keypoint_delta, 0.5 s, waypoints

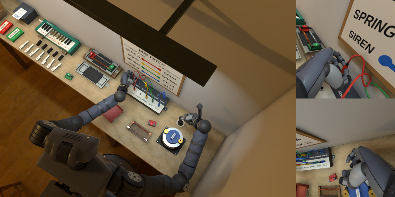R 225 1453 459, -76 60 25, 63 63 45, 13, tips 17 27 106, 18 67 108, 6 43 74, -10 41 66, -21 39 60. L -57 1559 777, 71 51 48, 54 3 -84, 1, tips 19 -35 105, 19 -56 108, 7 -45 63, -10 -43 56, -22 -42 51. Base. Camera 1647, 2 93 37, 100 -2 0

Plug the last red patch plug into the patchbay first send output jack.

R500501500498497498503503502t500499501i500500500m500500500r500500500l500500500 L499497499496502502501503495t501487494i503516490m500501500r500501501l501501501 B500500500
